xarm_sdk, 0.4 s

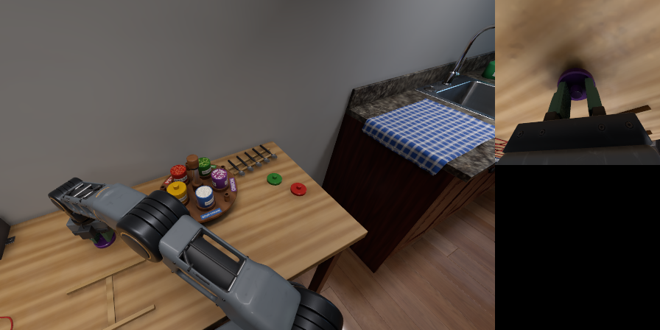R 566 350 25, 0 0 -100, -33 -95 0, 27. Base. Camera 15 128 660, 67 -34 -66, -46 -89 0
arm.set_servo_cartesian([566.3, 350.2, 25.2, 179.8, 0.1, -19.1])
arm.set_gripper_position(243)
base.move(0.0, 0.0, 0.0)

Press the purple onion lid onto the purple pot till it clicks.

arm.set_servo_cartesian([566.5, 350.3, 25.3, 179.8, 0.1, -19.1])
arm.set_gripper_position(76)
base.move(0.1, 0.0, 0.0)
